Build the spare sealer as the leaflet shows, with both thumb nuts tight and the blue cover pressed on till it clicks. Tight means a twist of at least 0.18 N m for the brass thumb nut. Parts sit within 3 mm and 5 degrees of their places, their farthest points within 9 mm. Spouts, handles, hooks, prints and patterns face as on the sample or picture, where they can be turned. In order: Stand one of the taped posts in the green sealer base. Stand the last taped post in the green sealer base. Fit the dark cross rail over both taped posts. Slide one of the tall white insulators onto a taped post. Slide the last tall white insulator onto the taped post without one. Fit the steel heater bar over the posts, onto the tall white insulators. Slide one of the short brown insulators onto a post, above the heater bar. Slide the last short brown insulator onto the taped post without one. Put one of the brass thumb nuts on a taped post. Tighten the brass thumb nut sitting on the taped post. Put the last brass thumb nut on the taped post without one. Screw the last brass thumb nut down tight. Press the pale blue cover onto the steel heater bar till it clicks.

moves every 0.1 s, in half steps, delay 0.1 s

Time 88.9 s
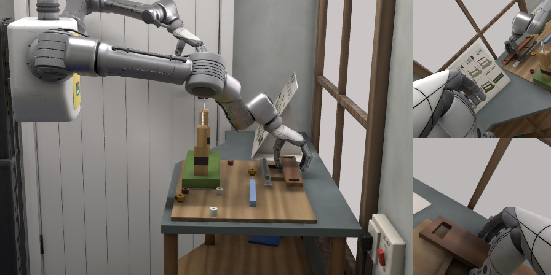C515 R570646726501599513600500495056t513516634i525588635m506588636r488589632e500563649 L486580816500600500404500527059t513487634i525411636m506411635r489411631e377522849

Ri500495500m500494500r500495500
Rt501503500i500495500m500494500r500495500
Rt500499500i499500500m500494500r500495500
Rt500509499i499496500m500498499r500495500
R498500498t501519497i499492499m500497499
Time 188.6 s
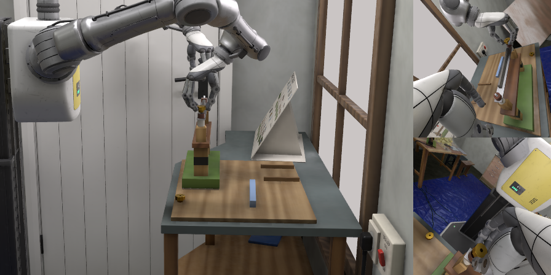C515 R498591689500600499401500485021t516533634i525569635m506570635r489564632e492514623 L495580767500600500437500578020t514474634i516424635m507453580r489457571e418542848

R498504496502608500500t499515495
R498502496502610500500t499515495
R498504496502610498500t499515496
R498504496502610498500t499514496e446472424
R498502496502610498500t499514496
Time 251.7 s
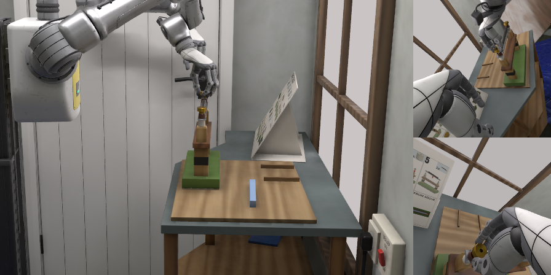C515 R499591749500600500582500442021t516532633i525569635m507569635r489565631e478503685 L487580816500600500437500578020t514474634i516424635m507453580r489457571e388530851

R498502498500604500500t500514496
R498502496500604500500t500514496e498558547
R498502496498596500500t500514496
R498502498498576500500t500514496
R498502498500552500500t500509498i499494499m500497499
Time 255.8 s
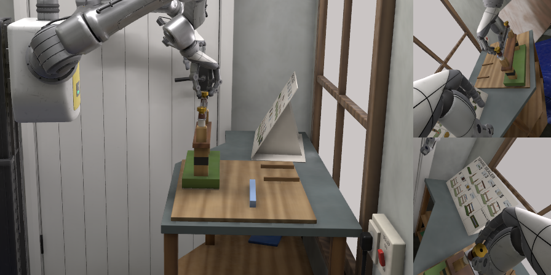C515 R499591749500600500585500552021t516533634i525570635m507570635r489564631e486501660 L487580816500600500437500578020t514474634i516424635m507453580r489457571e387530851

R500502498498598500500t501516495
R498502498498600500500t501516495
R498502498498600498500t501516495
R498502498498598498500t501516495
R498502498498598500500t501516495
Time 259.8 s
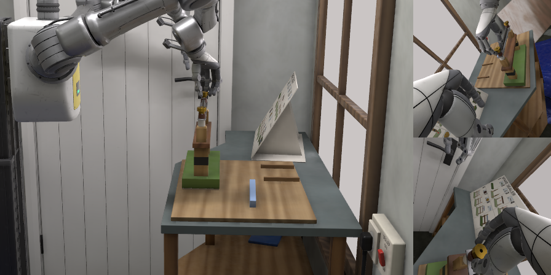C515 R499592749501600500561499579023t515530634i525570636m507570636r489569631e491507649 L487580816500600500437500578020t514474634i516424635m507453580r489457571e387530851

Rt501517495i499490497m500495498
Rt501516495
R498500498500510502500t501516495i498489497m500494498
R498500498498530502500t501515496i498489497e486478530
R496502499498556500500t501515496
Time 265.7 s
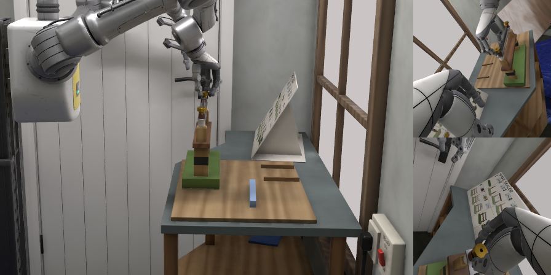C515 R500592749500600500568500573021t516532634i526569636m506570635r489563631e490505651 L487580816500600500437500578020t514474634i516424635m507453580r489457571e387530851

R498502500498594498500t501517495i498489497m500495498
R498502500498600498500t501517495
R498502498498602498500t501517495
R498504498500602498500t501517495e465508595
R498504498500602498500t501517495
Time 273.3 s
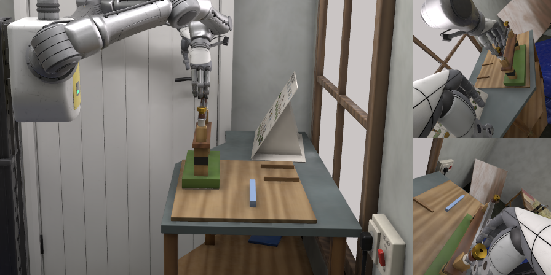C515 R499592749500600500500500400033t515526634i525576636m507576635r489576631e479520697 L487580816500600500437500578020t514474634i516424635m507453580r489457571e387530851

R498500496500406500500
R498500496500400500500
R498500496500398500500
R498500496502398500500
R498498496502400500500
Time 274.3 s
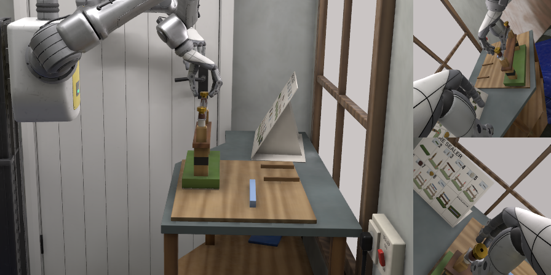C515 R499592749500600499600500507033t515526634i525576636m507576635r489576631e484500669 L487580816500600500437500578020t514474634i516424635m507453580r489457571e387530851

R500502496502410502500t501504500i500495499m500497500r500496500
R500500496502428502500t501506500i500493499m500494500r500495500
R502500498502454502500i500494500m500491500r500495500
R502500498502478502500t501504500i500501500m500495500r500495500
Rt500500499i500499500m499500500r500494500
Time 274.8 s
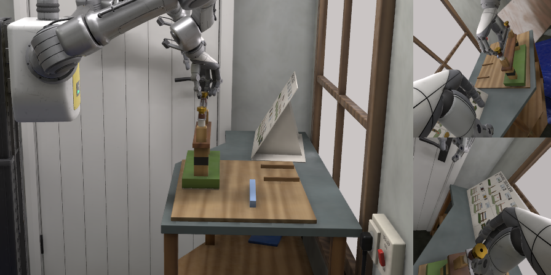C515 R499592749500600499566500575025t515530634i525571635m507572635r489572632e491507650 L487580816500600500437500578020t514474634i516424635m507453580r489457571e387530851

Rt501507498i500497499m500500499
Rt501513496i499492498m500497498
R498502498500510500500t501517495i499491497m500495498
R498502498500530500500t501515496
R498502498500554500500t500509498i499494499m500497499
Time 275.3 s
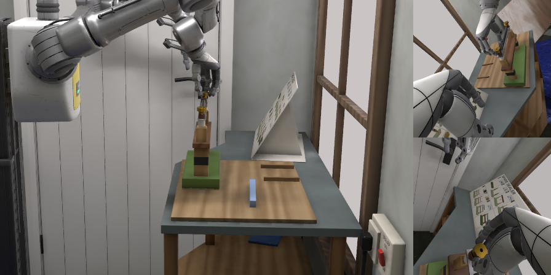C515 R499592749500600500564500577021t516533633i525570635m507570635r489566631e491507649 L487580816500600500437500578020t514474634i516424635m507453580r489457571e387530851

R496502499500578500500t500510498m500496499e469462574
R498502498500594500500t500512497i499492498
R498502498498600498500t501514496i499491497
R498502498498600498500t501515496m500495498
R498502498498600498500t501516495i499490497m500494498r500499500
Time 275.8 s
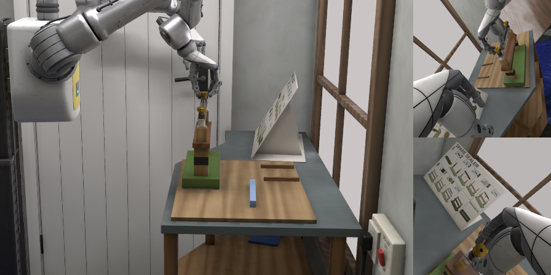C515 R499592749499600501598501520021t516533634i525570635m507570635r489566631e484500667 L487580816500600500437500578020t514474634i516424635m507453580r489457571e387530851

R500502498498600500500t501516495
R498502498498602500500t501516495e476528582
R498502496498602500500t501516495
R498502498498600500500t501515495
R498504498500600500500t501515495
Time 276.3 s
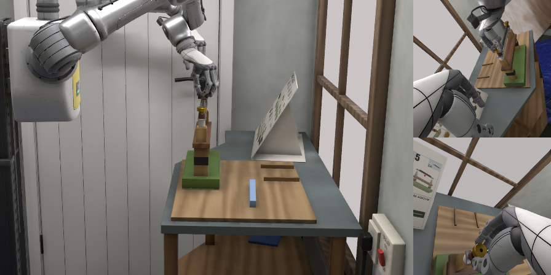C515 R499592749500600501582501443021t516533634i525570635m507570635r489565631e478505688 L487580816500600500437500578020t514474634i516424635m507453580r489457571e388530851

R498504498500600500500t501515496
R498502498500590500500t501515496
R498502498500570500500t501515496
R498502496500546500500t500509498i499495499m500497499
R496502497500522500500t500501500i500499500m500499500
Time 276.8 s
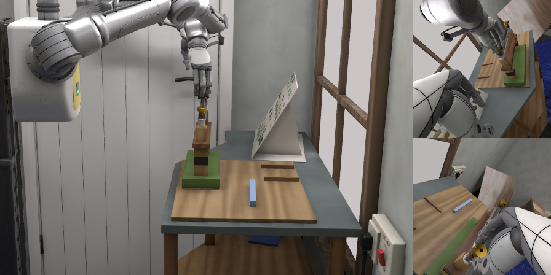C515 R499592750500600500506500400021t516533634i525569635m507570635r489565631e479519696 L487580816500600500437500578020t514474634i516424635m507453580r489457571e387530851

Rt500499500i500501500m500501500r500501500
hold
Ri500501500m500501500r500502500
Rt500499500i500501500m500502500r500502500
Rt500497500i500504500m500504500r500504500
R498502496t499496500
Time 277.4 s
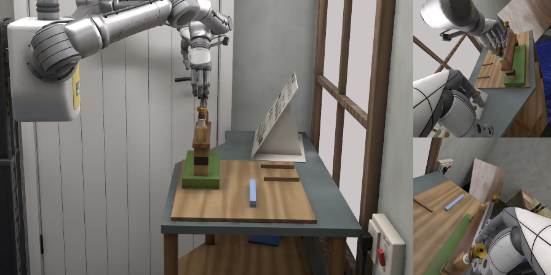C515 R499592750500600500496500400025t515531634i526571635m507572635r489566631e479520697 L487580816500600500437500578020t514474634i516424635m507453580r489457571e387530851

Rt500497500r500503500
R500500496500498500500r500505500
R500500496500482500500t500499500i499500500r500507500
R498500496500460500500r500505500
R498500496500434500500
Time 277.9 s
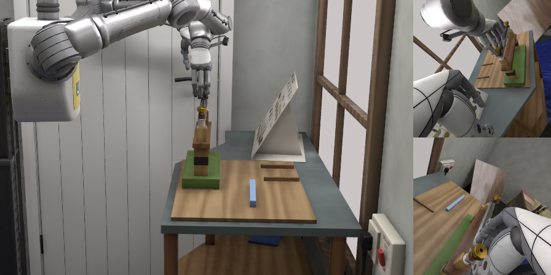C515 R499592749500600500501500400032t515527634i525575635m507575635r489573631e479520697 L487580816500600500437500578020t514474634i516424635m507453580r489457571e387530851

R498500496500412500500e490446481
R498500496502402500500
R498500496502400500500
R498500496500402500500
R500500496500402498500
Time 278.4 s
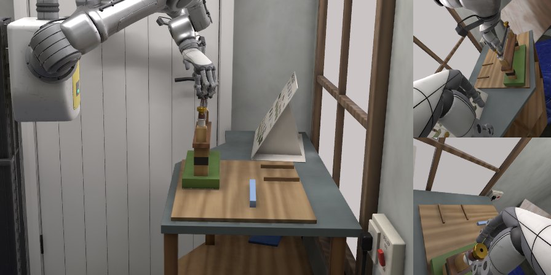C515 R499592749499600500569501428032t515527634i525575635m507575635r489576631e478507689 L487580816500600500437500578020t514474634i516424635m507453580r489457571e387530851

R498500496500402500500
R498500496502400500500
R498500496502400500500e526488414
R498500496502402500500
R500500496500402502500
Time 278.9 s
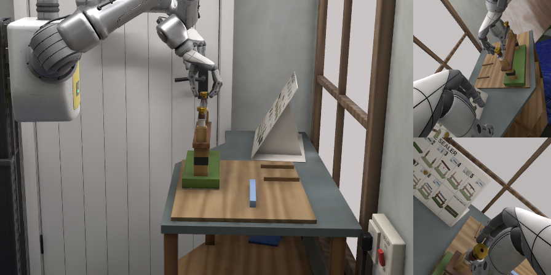C515 R499592749500600500599500510032t515526634i525575635m507575635r489576631e483500671 L487580816500600500437500578020t514474634i516424635m507453580r489457571e387530851

R500500496500404502500t500501500i500499500m500499500r500498500
R501502496502418502500t501504500i500496500m500495500r500495500
R501502496504440501500t501508500i500492500r500495500e525534442
R502500498502468502500t501504500i500496500m500495500r500494500
R500500498502488500500t500503500i500501500m499500500r500494500
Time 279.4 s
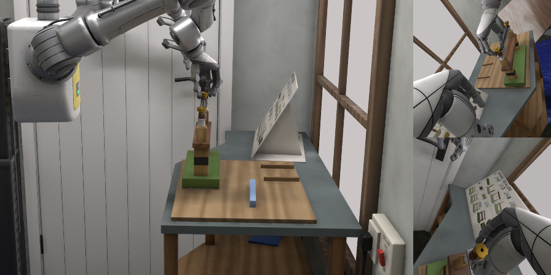C515 R499592749500600500565500576025t515530634i525571635m507572635r489572632e491507650 L487580816500600500437500578020t514474634i516424635m507453580r489457571e387530851

Rt500504499i500497499m499499499
Rt501510497i499493498m500497499
R500502496500504502500t500507498i499494499m500497499
R498502498500520502500t500507498
R498502498500540502500t500509498i499494499m500497499
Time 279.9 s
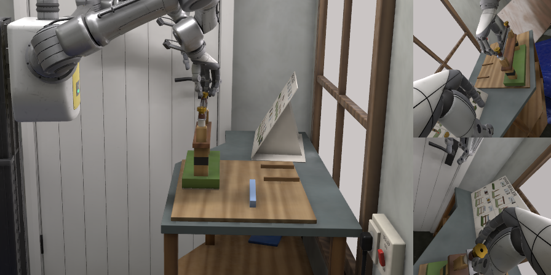C515 R499592749500600500561500579022t516532634i525570635m507570635r489566631e491507649 L487580816500600500437500578020t514474634i516424635m507453580r489457571e387530851

R496502499498566500500t500510497
R498502498498588500500t500511497i500493498
R498502500498600498500t500513497i499492498m500496499e462472599
R498502498498602498500t500514496i499491497
R498502498498602498500t500515495m500495498
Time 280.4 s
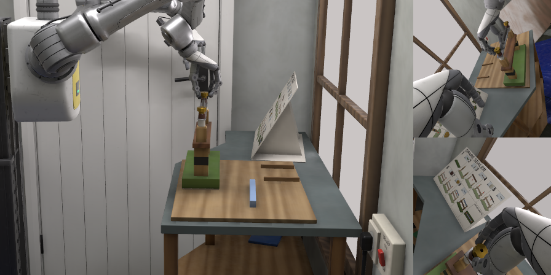C515 R499592749499600501592501538021t516532634i525569635m507570635r489566631e485501665 L487580816500600500437500578020t514474634i516424635m507453580r489457571e387530851

R500502498498602500500t501516495i499490497m500494498r500498500
R500502498498604500500t501516495
R498502498498604500500t501516495
R496502499498602500500t501516495e483542571
R496502499498602500500t500516495
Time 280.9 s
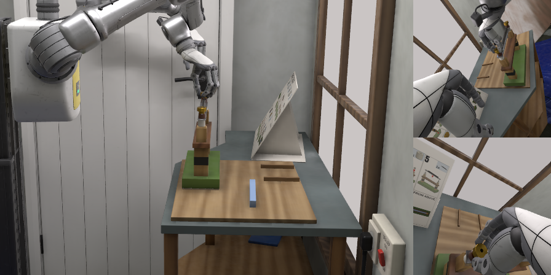C515 R500592749499600500586501450021t516532634i525569635m507570635r489564631e479505686 L487580816500600500437500578020t514474634i516424635m507453580r489457571e388530851

R498502498500602500500t500516495
R498502498500600500500t500516495
R500502498500582500500t500516495
R498502498500560500500t500513497i499492498m500495499
R498502496500532500500t500505499i500497499m500498499
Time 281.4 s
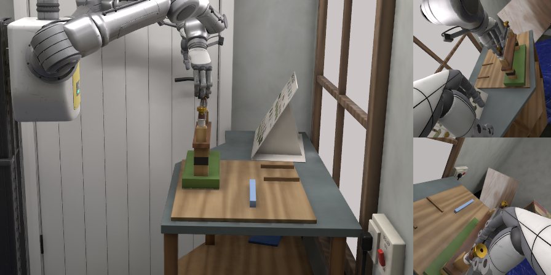C515 R500592750499600500507500400021t516533634i525569635m507570635r489564631e478518697 L487580816500600500437500578020t514474634i516424635m507453580r489457571e387530851

R498502496500512500500t500499500i500501500m500501500
Rr500501500
Ri500501500m500501500r500502500
Rt500499500i500501500m500501500
Rt500498500i500503500m500503500r500503500
Rt499496500i500504500m500504500r500504500
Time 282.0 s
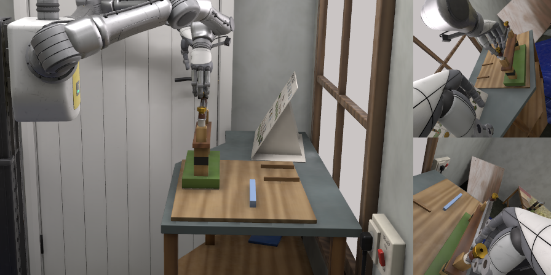C515 R500592750499600500493500400025t515530634i526571635m507572635r489565631e479521697 L487580816500600500437500578020t514474634i516424635m507453580r489457571e387530851

Rm500503500
Rr500505500
R498500496500492500500i499501500r500507500
R498500496500474498500
R498500496500450498500
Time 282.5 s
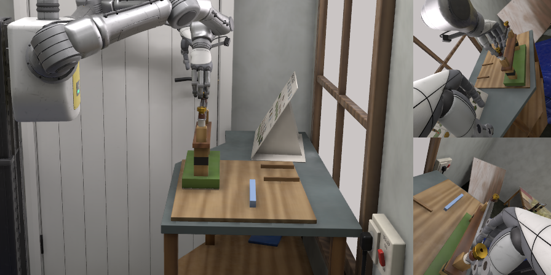C515 R499592750499600500495500400032t515527634i525575635m507575635r489572631e479521697 L487580816500600500437500578020t514474634i516424635m507453580r489457571e387530851

R496500497500424500500
R498500496500406500500
R498498496502400500500e494440466
R498498496502398500500
R498500496500398500500
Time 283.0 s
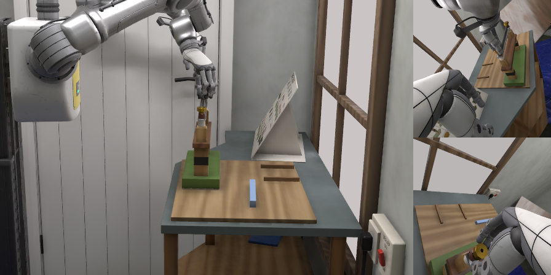C515 R499592749500600500566500425032t515527634i525575635m507575635r489576631e478509692 L487580816500600500437500578020t514474634i516424635m507453580r489457571e387530851

R498500496500398500500
R498500496500400500500
R498498496502400500500
R497500494502400500500
R499500494502400502500e535508405
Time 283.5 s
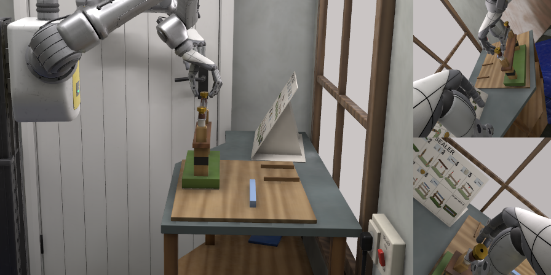C515 R499592749500600500600500507032t515527634i525575635m507575635r489576631e482500674 L487580816500600500437500578020t514474634i516424635m507453580r489457571e387530851

R500502496500400502500
R500502496502408502500t500502500i500497500m500497500r500497500
R500502496502426502500t501506500i500494500m500495500r500495500
R501500496502450502500t501509501i500491500m500495500r500495500
R502500498502476502500t501503501i500495500m500499500r500494500
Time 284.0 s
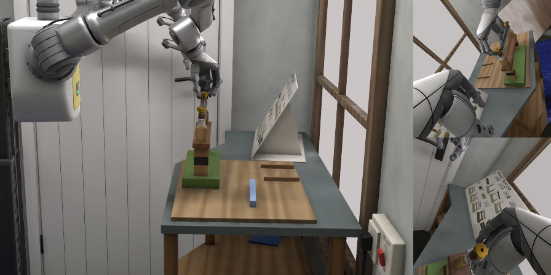C515 R499592749500600499568500573028t515528634i525573635m507573636r489573632e490505652 L487580816500600500437500578020t514474634i516424635m507453580r489457571e387530851

Rt500499500i500498500m500499500r500494500
R498502498t500506497i499496498m499497499
Rt501514495i499493497m499495498
Rt502517495i499491497
R498500496500502500500t501516496
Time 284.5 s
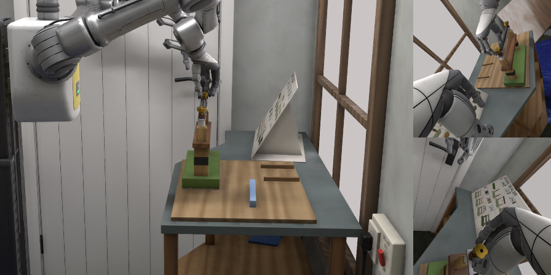C515 R499592749500600500560500580021t516532634i525570635m506570635r489565631e492508649 L487580816500600500437500578020t514474634i516424635m507453580r489457571e387530851

R498500496500516500500t501515496i499491498m500495499
R498502498500538500500t501514496
R498502498500564498500t501514496i499490497m500494498e472460564
R498502498500586498500t501514496
R498502498500600498500t500514496
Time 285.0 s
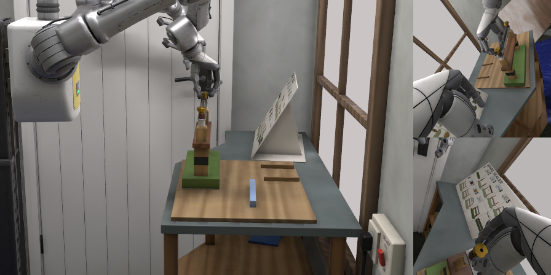C515 R499592749500600500583500556021t516533634i525570635m506570635r489565631e489503655 L487580816500600500437500578020t514474634i516424635m507453580r489457571e387530851

R498502500498604500500t500515495m500495498
R500502498498602500500t500515495e464498599
R500502498498602498500t500515495
R498502498498602498500t500515496
R498502498500604500500t500515496
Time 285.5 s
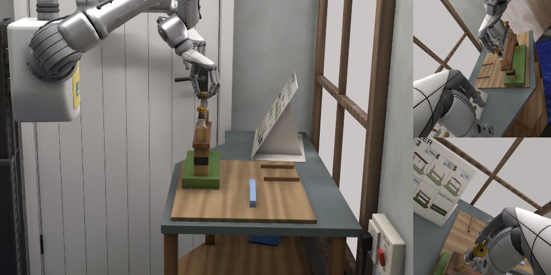C515 R499592749500600500595500469021t516532634i525569635m506570635r489565631e480501679 L487580816500600500437500578020t514474634i516424635m507453580r489457571e388530851

R498502496500604500500t500515496
R498502496498602500500t500515496
R498502498498602500500t500515496
R498502498500600500500t500515496
R498502496500584500500t500515496
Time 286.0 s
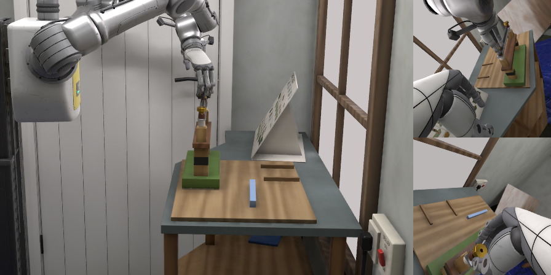C515 R499592749500600500532500405021t516532634i525569635m506570635r489565631e478512694 L487580816500600500437500578020t514474634i516424635m507453580r489457571e387530851

R498502496500562500500t500513496i499493498m500496499
R498502496500536500500t500506498i499497499m500498499
Rt500499500i500501500m500501500
Rr500501500
R498502498i500501500m500501500r500502500
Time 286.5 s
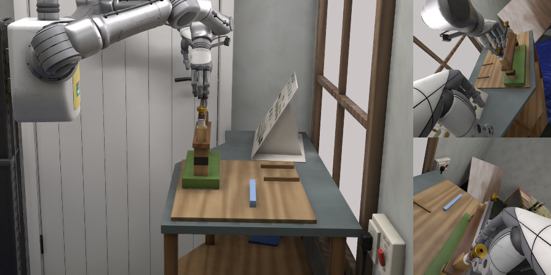C515 R499592749500600500493500400022t515531634i525570635m506570635r489565631e479521697 L487580816500600500437500578020t514474634i516424635m507453580r489457571e387530851

Rt500499500i500501500m500501500
Rt500498500i500502500m500502500r500503500
Rt499496500i500504500m500504500r500504500
Ri500503500m500503500
R498500496500496498500r500505500
R498500496500478498500r500506500
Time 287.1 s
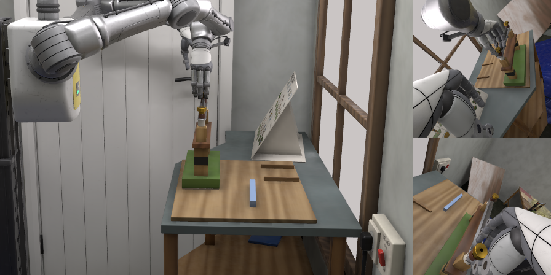C515 R499592750500600500494500400031t515527634i525574635m507575635r489570631e479521697 L487580816500600500437500578020t514474634i516424635m507453580r489457571e387530851

R498500496502456500500
R498500496502428500500
R498500496500408500500i500501500e489442479
R496498497498400500500
R497498494500398500500
